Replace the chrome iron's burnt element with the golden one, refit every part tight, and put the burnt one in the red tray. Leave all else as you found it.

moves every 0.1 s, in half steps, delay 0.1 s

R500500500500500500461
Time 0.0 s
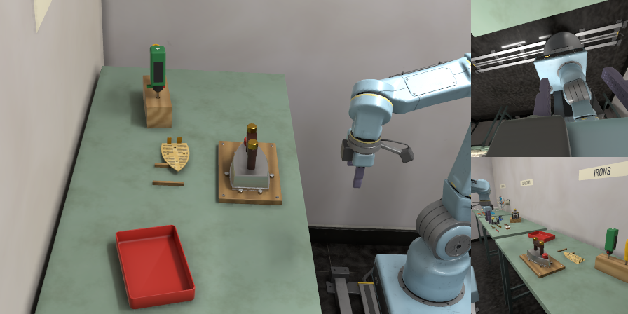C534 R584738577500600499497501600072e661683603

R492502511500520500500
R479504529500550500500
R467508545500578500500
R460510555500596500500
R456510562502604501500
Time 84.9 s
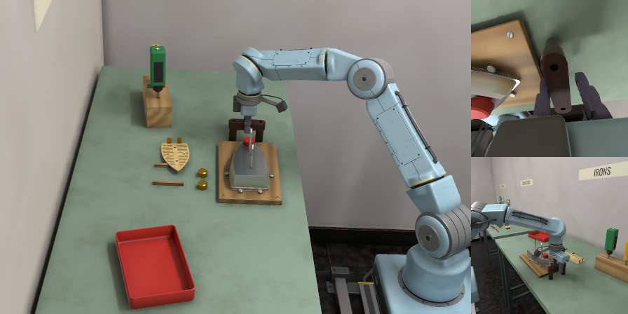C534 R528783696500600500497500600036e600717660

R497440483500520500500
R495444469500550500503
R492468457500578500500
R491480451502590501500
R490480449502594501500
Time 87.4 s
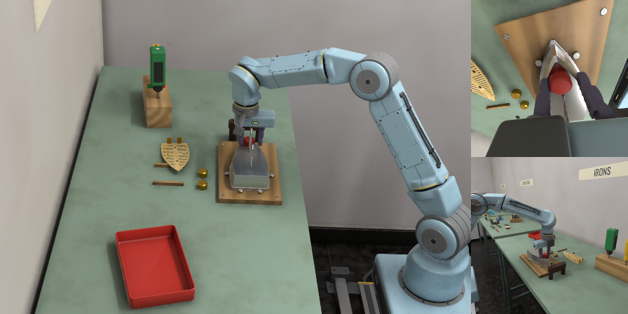C534 R525777672500600500600500503035e597705640

hold
hold
hold
hold
hold
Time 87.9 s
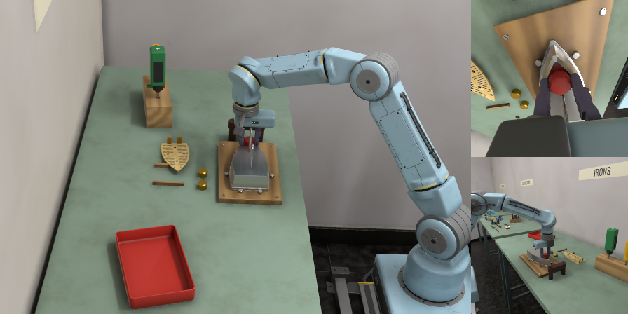C534 R526777672500600500600500503029e597705640

R499500504
R500500507
R500500510
R501498513
R499496514
R499492512
R497488510
R499486509
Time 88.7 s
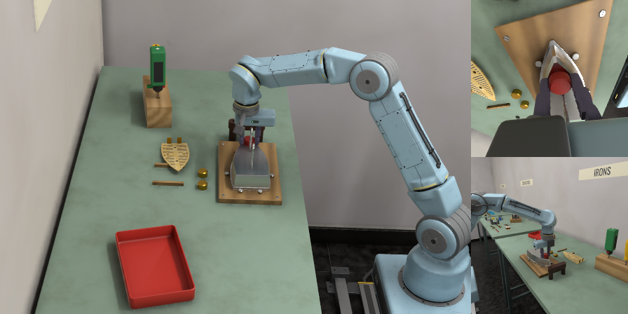C534 R526776673501600499600499503029e597705640

R499488509
R499486509
R499488509
hold
hold
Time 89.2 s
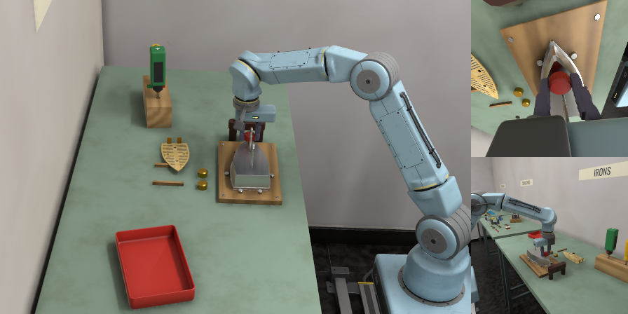C534 R526774674500600500600500503029e598705640

hold
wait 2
R499468502
R497436500
R485424479
R468434455
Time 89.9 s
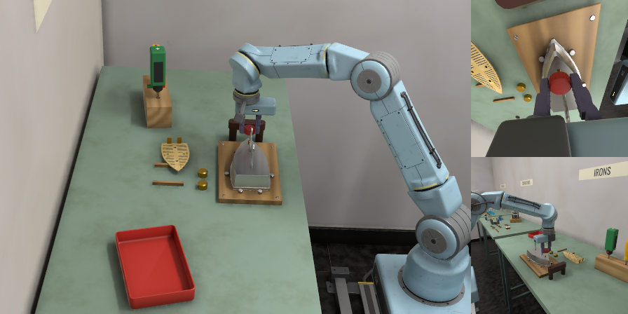C534 R525767674500600500600500503029e598704639

R451460428e473506476
R441488411
R434502403
R432500402
R434502403
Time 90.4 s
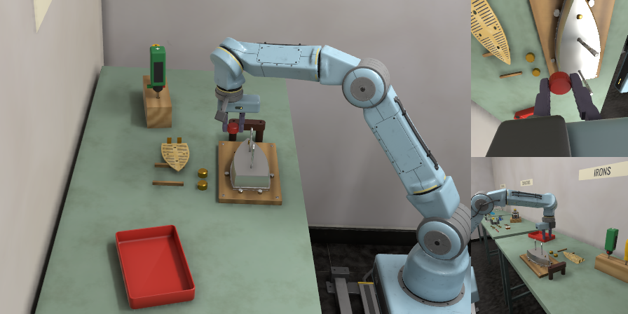C534 R510758651501600500600499503029e587707629

R437510406
R448538421
R460570439
R477598466e480520503
R494608488
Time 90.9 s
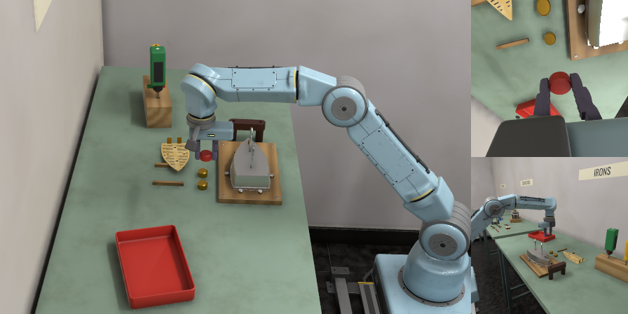C534 R497766631501600500600499503029e578713622

R500604503
R502590501
R502560501
R502532501500500500510
R500514500500500500509
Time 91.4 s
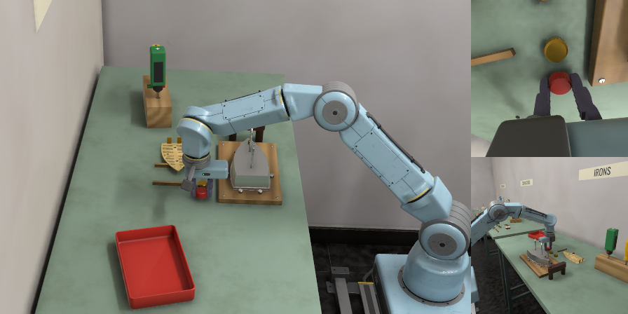C534 R496791630501600500600499503029e574718625

hold
hold
hold
hold
R497474500
R496442502
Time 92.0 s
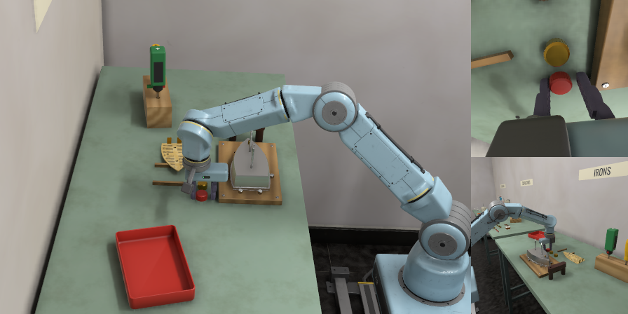C534 R496792630501600500600499503038e574718625

R503412507497500500500
R508398516493500500534
R514394525493500500500e521486512
R518400533493500500500e517490517
R527418551490500500500
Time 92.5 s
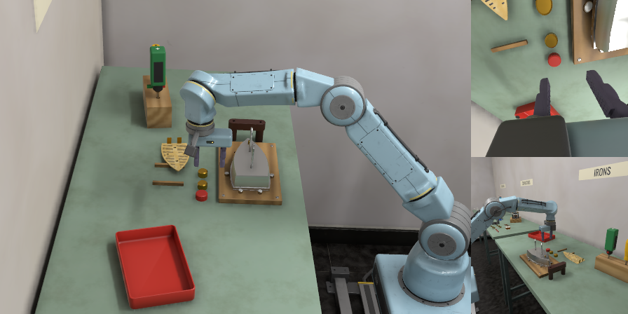C534 R498767634500600495600500503058e578714625

R539440572490500500500
R547468585491500499500
R551488591491498499500
R553500595491498499500
R551510593493500500500
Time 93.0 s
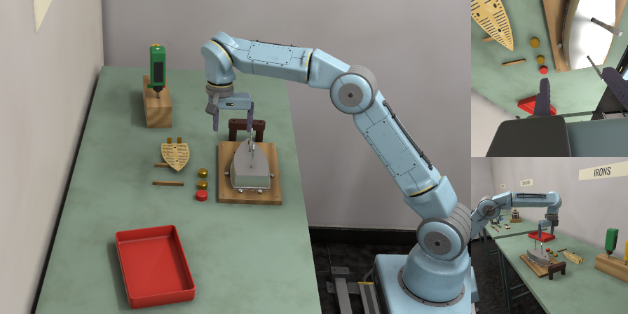C534 R510755655501599487600500504072e585711634

R543536580493500500500
R537564566491500499500
R525580540493500500500
R516580519494500501500e512510531
R509562504
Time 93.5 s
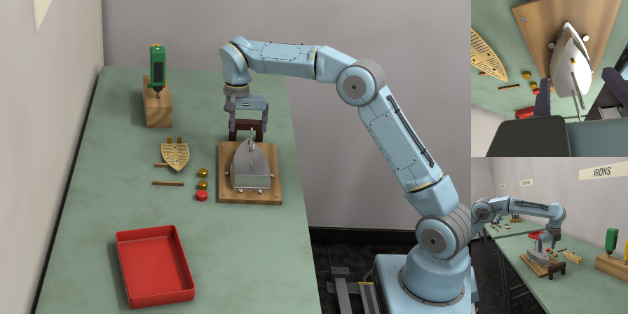C534 R519769672501598480600500504072e592713646

R503538500
R499514494
hold
hold
hold
R501520498
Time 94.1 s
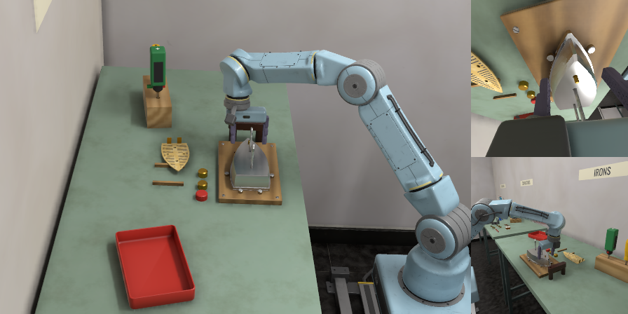C534 R520777672501598479600500504072e592714649

R504538495501498498500
R503536492
R502524487
R503514485
R501508486
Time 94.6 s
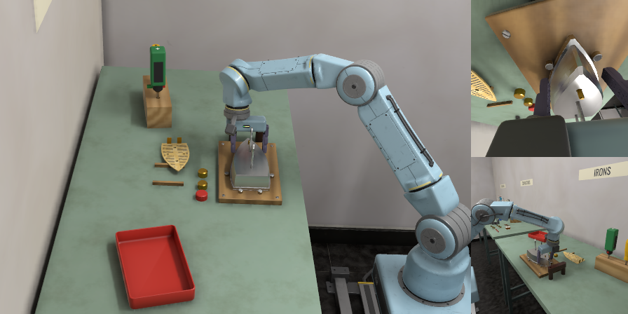C534 R521784670502598479600499505072e592714648

R501504491
hold
hold
R500500500500500500492
hold
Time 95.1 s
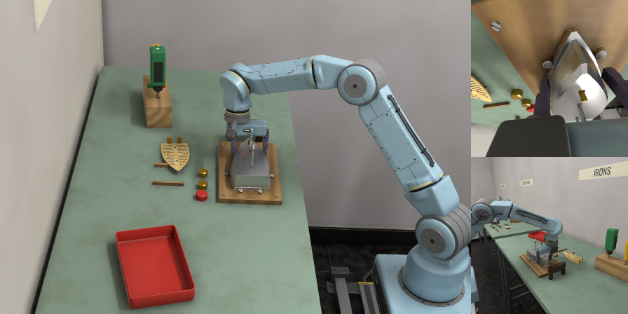C534 R521785669501598479600500505072e592713648

hold
R500500500500500500490
hold
hold
hold
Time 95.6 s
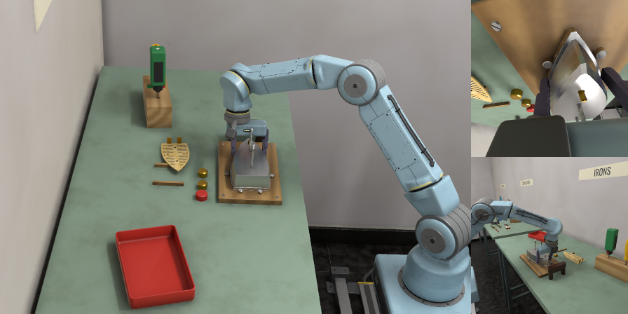C534 R521785669501598479600500505070e592713648

hold
hold
R502500501
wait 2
R500486497
R500472497500498500500
R500456497
R498448496
R499444494
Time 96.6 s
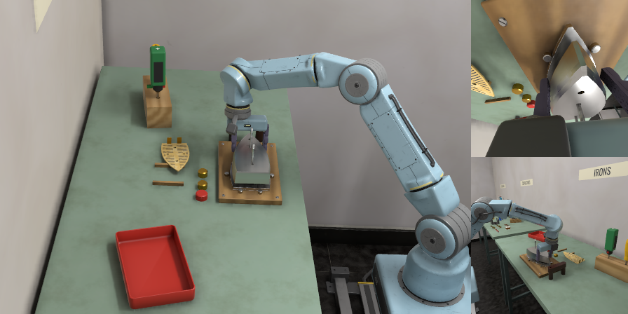C534 R521778669501598480600500506069e593711646

R499446494
R501456496
R501470496
R501482496
hold
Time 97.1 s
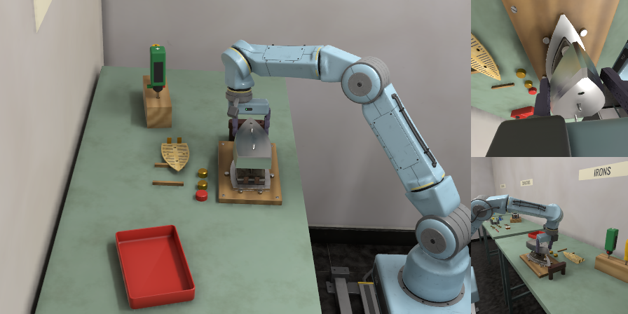C534 R521768669501598480600500506069e594710645

hold
hold
R499500492
R499504487
R500506483
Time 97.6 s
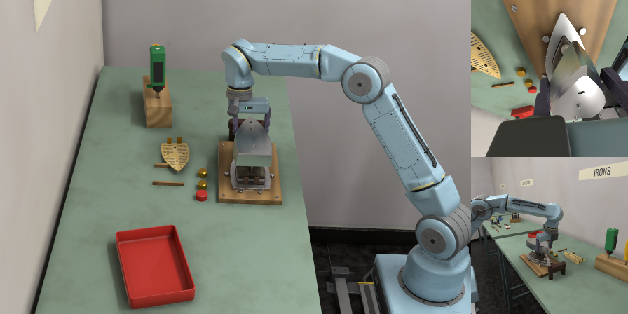C534 R521768668501598480600500506069e594710644

R500506483
R499514487497502500504
R499524492496502499500
R500530493494500498500
R500528493494500501500e501508516
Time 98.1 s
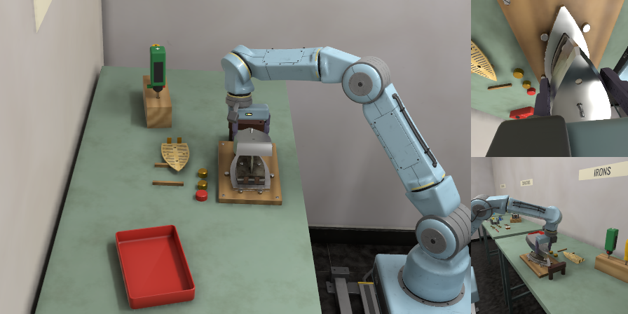C534 R521772666502598478600500506069e594709644

R499516494
R499506494498502499510
R498502496
R500500500
hold
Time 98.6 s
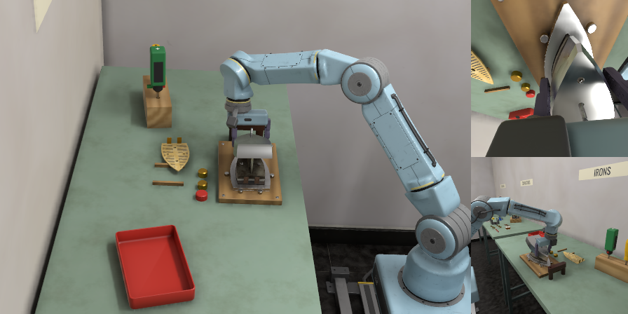C534 R521775665502597476600499506072e594711646

hold
hold
R497500515
R495494531
R497466545500498500500
R499434546501496496480
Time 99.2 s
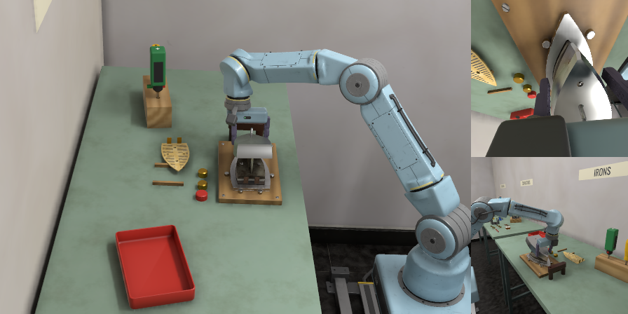C534 R520774669502597476600499506072e593712647

R503432527501488488500
R506444499503478482500
R507448487504476478500
R506454485504478481500
R503474485502484487500
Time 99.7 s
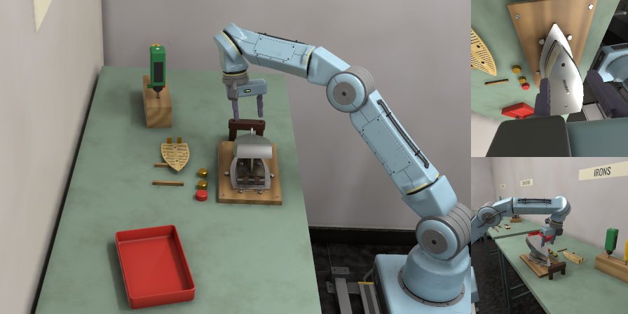C534 R522757673518596480597486521052e583720645

R505486486503488490500
R504492488503490490500
R505490486501490491500
R505488486503490492500
R504490488503490492500
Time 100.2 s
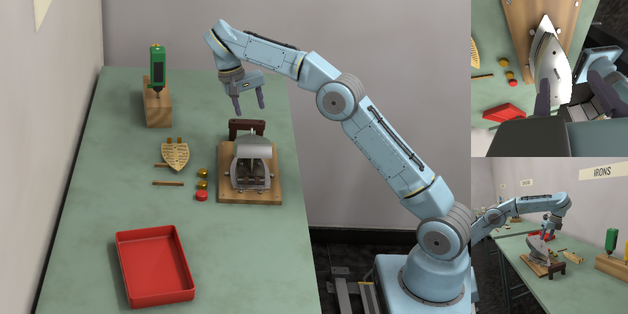C534 R523753670529594485592477531052e579721641

R504492488501490491500
R505494489503490490500e483502473
R505490486504490491500e480498459
R508486464507480483500e481486437
R516488437513464472500e489472416
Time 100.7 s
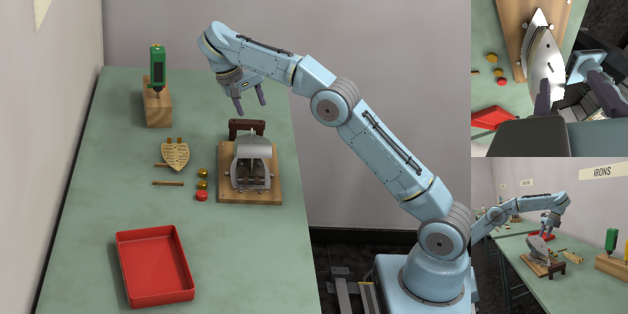C534 R524750666539592492586467540052e575720631

R520492418517456466500
R522494415521452464500
R519494415525452466500
R516496416528452468500
R515498417529452469500
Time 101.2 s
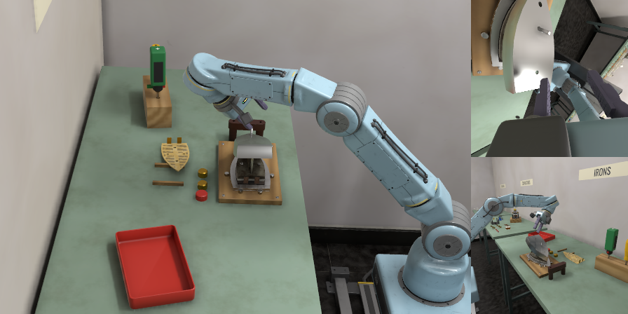C534 R529748644561574530549436559052e578710606

R512502422530454472500
R509520433533454475500
R507542446534454477500
R511556471529462484500e508494481
R520560502523472489500e505496506
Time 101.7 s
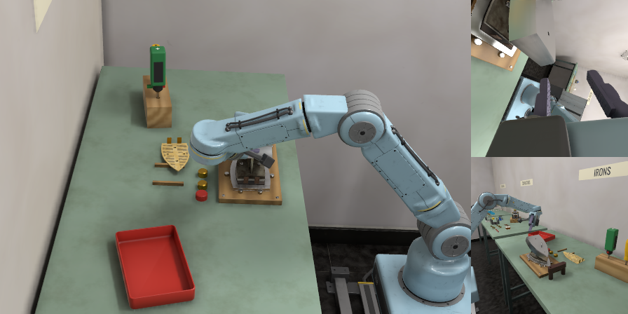C534 R532753626554546571509413549052e583706592

R521546522512484494500
R517526524504494498500
R511510515
R504502508
R500500500
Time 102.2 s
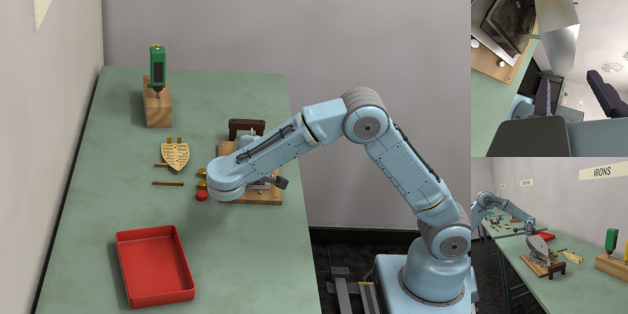C534 R537763630545534582498408539052e584705595

hold
R500500500
R505506511504500498500
R512512524508502496500
R520514534507502497500
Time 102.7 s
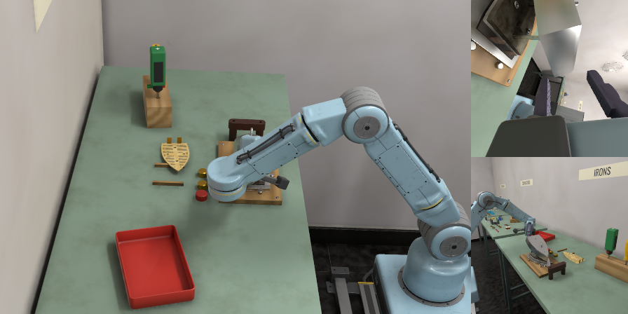C534 R538764631546532583497407538052e584705595

R524514539
R524514539
R520512537
R516506529
R510500520
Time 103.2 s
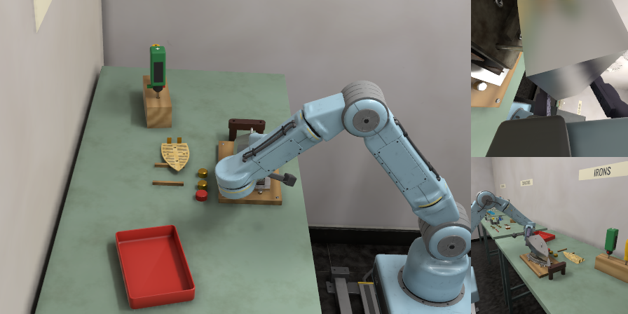C534 R544767642547530583497407536052e585704600

R505498511
hold
R500500500
R498500499500500500460
R500500500500500500460
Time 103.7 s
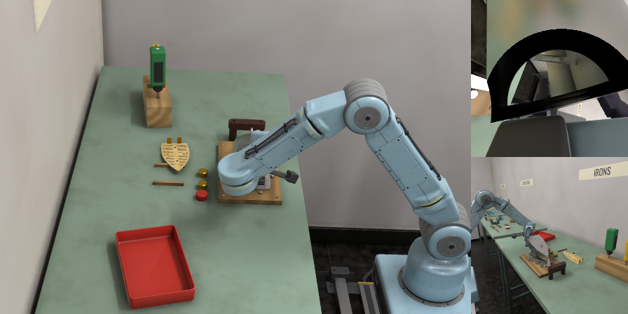C534 R544767644547530583497407536052e586703601

R500500500500500500460
R500500500500500500460
R500500500500500500490
R500502500503500500490
R500502500503500500490
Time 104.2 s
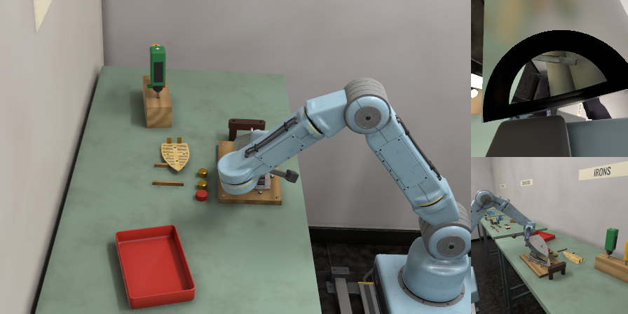C534 R544767644547531582497407537035e586703601

hold
hold
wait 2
R498506499506498502500
R500508497
R500508497509500501500
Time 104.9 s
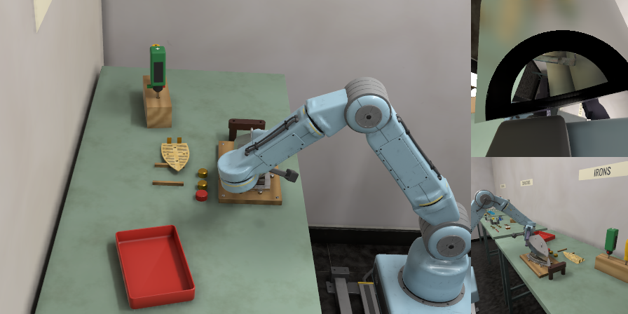C534 R544767643547533582499408538034e587702602

R500506497506500499500
R500504497505500496500
R501504498505498496500
R498504499504498498500
R500504497
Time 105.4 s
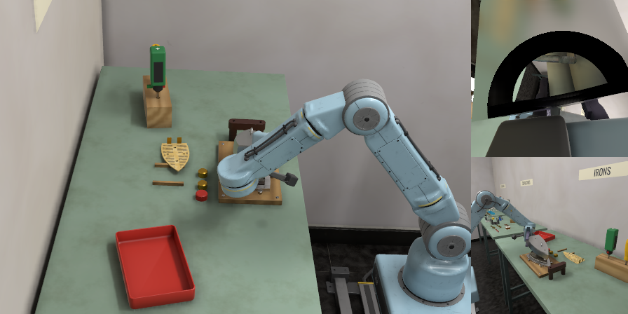C534 R544767644546528584501405532034e585703601

hold
hold
R498498499507500497500
R498492499516500499500
R500486500518498498500
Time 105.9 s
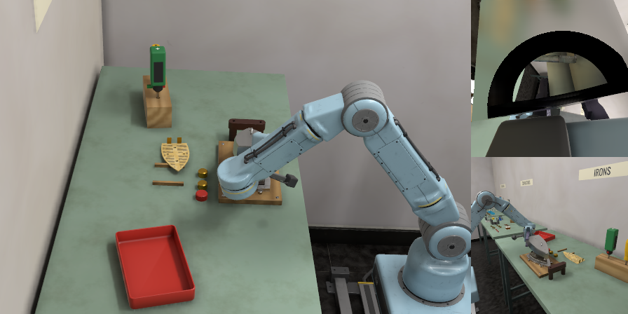C534 R544767644547525585500404528034e585704600

R500482500517498500500
R499482502516500502500
R500486500512500501500
R500492500
hold
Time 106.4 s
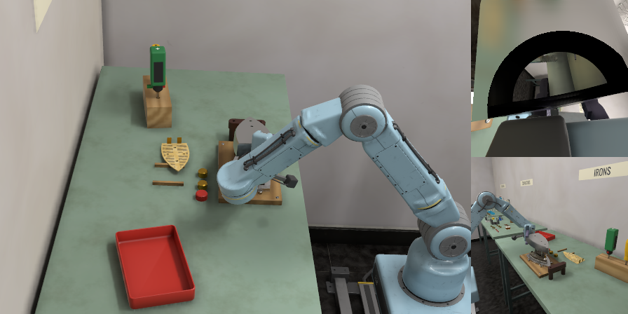C534 R544763644546514588499401516033e584705597

R500500500502500501500
hold
R500494500504500501500
R499470504514500501500e502496494
R502444504526500501500e509492484
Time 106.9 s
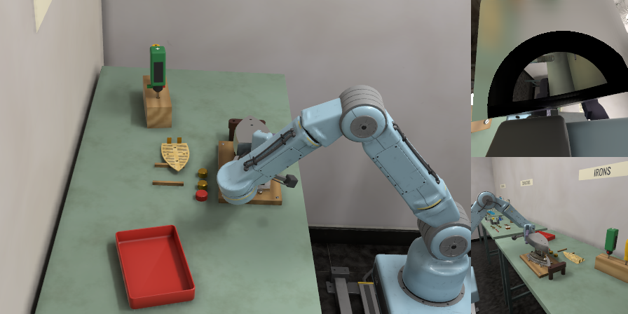C534 R544762644546511588500401513034e584705596

R511436481520494502500
R521446451509484501500
R533468423504474501500
R538492409503468500500
R541502399500466500500
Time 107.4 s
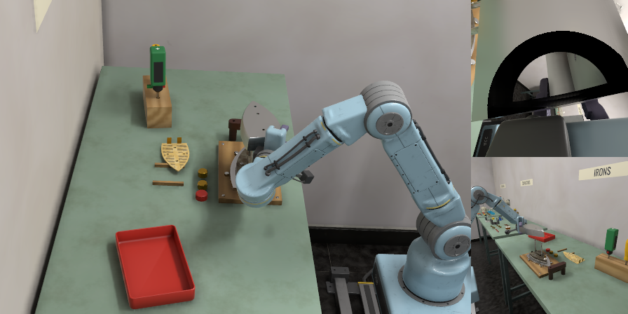C534 R550750632533501595500400501033e594698589

R542504400499468502500
R542506397500468500500
R542506397500468500500
R542506397500466500500e539488476
R541510399499466502500
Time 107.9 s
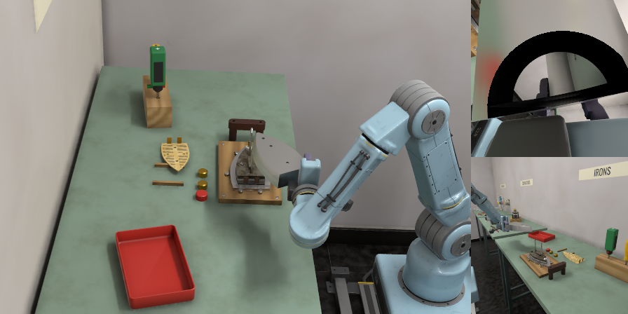C534 R561751604501501600499400501033e609691581

R536528405499464502500
R533552410500462500500
R524576429500462500500
R515596444500464500500
R510606458498466499500
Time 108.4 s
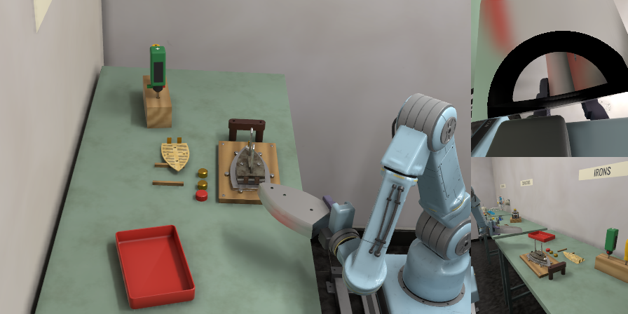C534 R571767580463500593499400500033e608695568

R508608469497470500500e423566442
R506598482497482500500e422572451
R502582494498492499500
R501556498
R500532500
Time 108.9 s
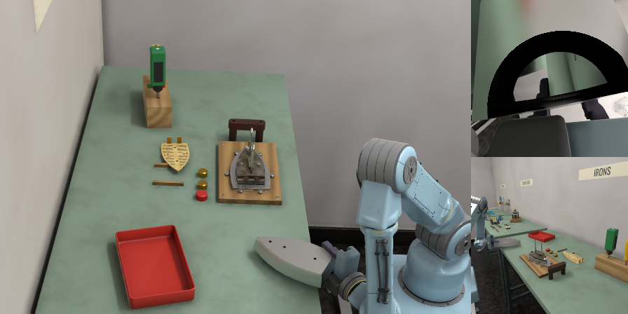C534 R572790575448501586499400501033e592710556

R500514500
R500504500500500500516
hold
hold
hold
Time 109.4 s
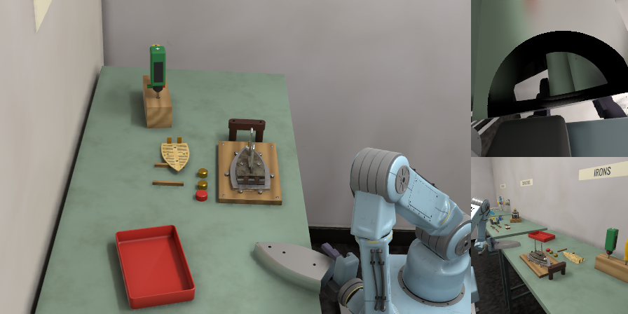C534 R572793575448501586499400501050e589714554

hold
hold
R501504498502500501500
R504506491
R514506473
R525504459
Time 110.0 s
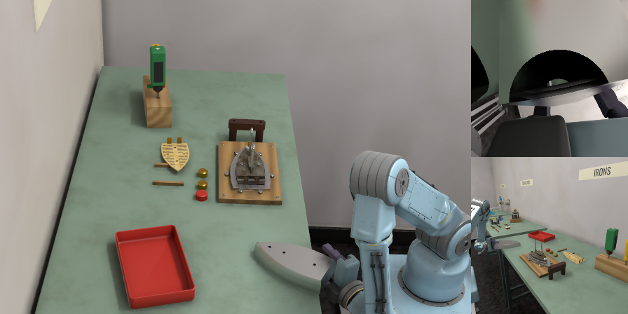C534 R573794574449500586500400500050e589715553

R530502448
R532496445
R531482446
R527464453e544476490
R519432470e557448516
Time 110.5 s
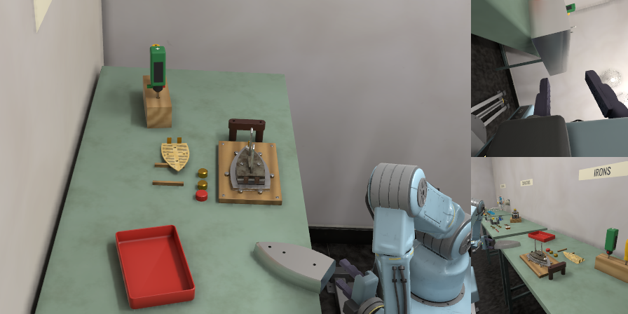C534 R581791560448500586499400500050e596716544

R509408484e574428538
R504408495e572432544
R501428498502500501500e555452537
R500460500
hold
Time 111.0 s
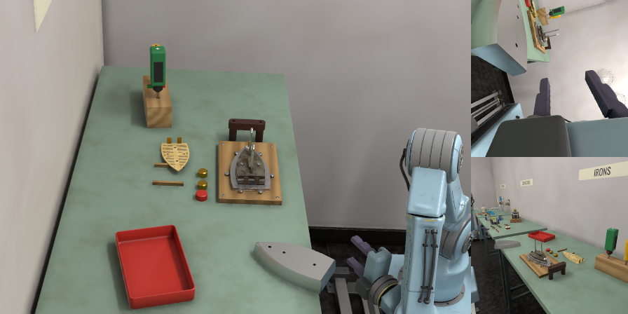C534 R583771556448501586499400500050e613700553

hold
hold
hold
B500494500
B500484500
B500473500
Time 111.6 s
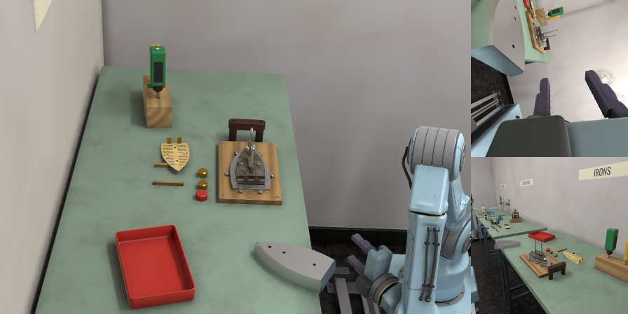C534 R583770558448500586500400500050e614700556

B500463500
B500455500
B500448499
B500442499
B500439500
